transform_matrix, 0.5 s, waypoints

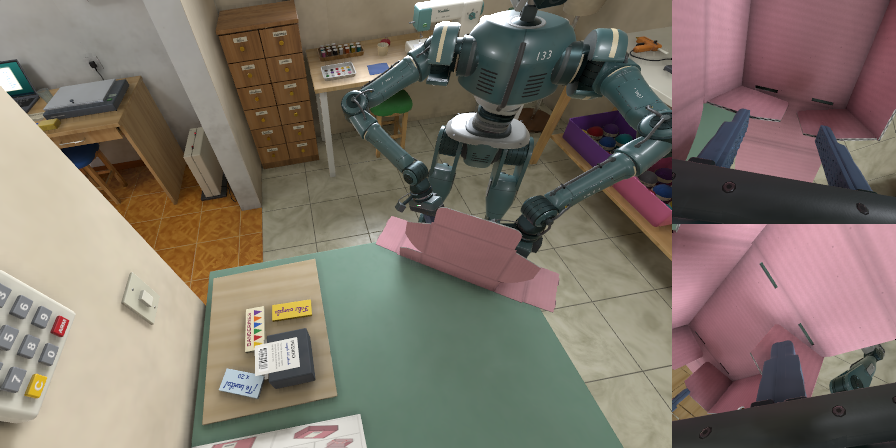R 447 -118 860, 23 43 -87, -47 -74 -49, 0. L 527 111 890, 4 0 -100, -98 17 -4, 68. Base. Camera 1156 -134 1727, -57 -27 -78, -34 94 -8
right matrix: 0.853 -0.468 0.232 0.447 -0.522 -0.737 0.429 -0.118 -0.030 -0.487 -0.873 0.860; gripper: 0.000
left matrix: -0.170 -0.984 0.043 0.527 -0.985 0.170 -0.002 0.111 -0.006 -0.043 -0.999 0.890; gripper: 0.068
base: 0.000 0.000 0.000

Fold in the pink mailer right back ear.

right matrix: 0.869 -0.450 0.205 0.492 -0.463 -0.596 0.656 -0.218 -0.173 -0.665 -0.726 0.851
left matrix: -0.168 -0.986 0.014 0.527 -0.986 0.168 0.002 0.112 -0.005 -0.013 -1.000 0.875; gripper: 0.069
